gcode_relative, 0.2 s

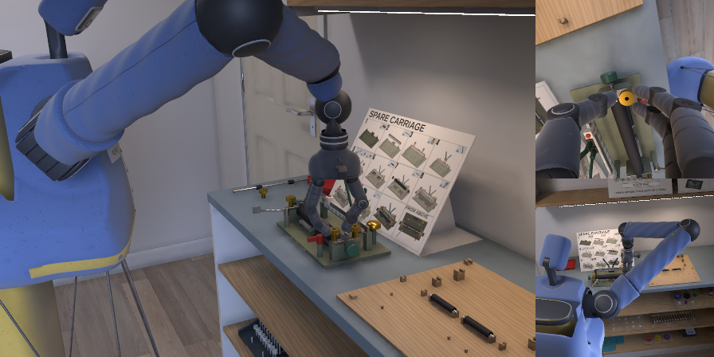R 638 -265 98, 1 0 -100, -99 11 -1, 24, tips 0 -24 177, 15 23 178, -15 23 178. Base. Camera 323 -1454 597, 13 94 -30, 99 -15 -5

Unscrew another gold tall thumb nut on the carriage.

G91 G1 X-0.6 Y-1.8 Z0.1 A0.1 B0.0 C-20.4 S24.1
